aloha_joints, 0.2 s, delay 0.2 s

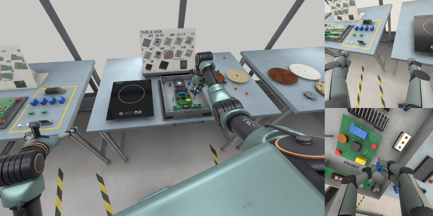R joints 43 24 58 16 -103 62, 593 -457 944, -1 -3 -100, 25 -97 3, 5, tips 0 -13 145, 12 8 147, -12 10 147. L joints -6 15 139 0 -80 91, 509 294 1067, 80 13 -59, -2 -97 -24, 126, tips 0 75 145, 12 -74 147, -12 -74 147. Torso joints 782. Base. Head -22 52. Camera 123 -29 1537, 57 -23 -79, -37 -93 0
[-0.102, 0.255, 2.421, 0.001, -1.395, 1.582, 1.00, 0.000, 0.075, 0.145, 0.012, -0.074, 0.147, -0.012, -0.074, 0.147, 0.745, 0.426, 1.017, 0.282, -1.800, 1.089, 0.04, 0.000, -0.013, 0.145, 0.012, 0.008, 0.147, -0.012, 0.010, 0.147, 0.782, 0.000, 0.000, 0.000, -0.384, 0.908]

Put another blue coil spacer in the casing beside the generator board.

[-0.102, 0.255, 2.420, 0.002, -1.395, 1.582, 1.00, 0.000, 0.075, 0.145, 0.012, -0.074, 0.147, -0.012, -0.074, 0.147, 0.733, 0.420, 0.994, 0.277, -1.758, 1.086, 0.00, 0.000, -0.007, 0.143, 0.012, 0.004, 0.145, -0.012, 0.005, 0.145, 0.782, 0.000, 0.000, 0.000, -0.383, 0.908]
